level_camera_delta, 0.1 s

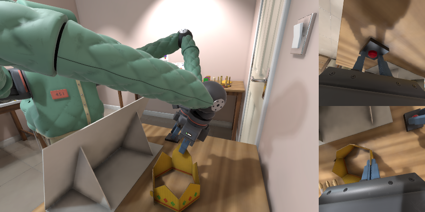R 64 315 411, -31 93 18, 49 0 87, 1. L 50 393 639, -49 87 5, -10 0 -100, 36. Base. Camera 423, -2 35 94, 100 6 0

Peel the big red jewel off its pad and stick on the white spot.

R500500500500500500499 L500500500500500500497 B500500500
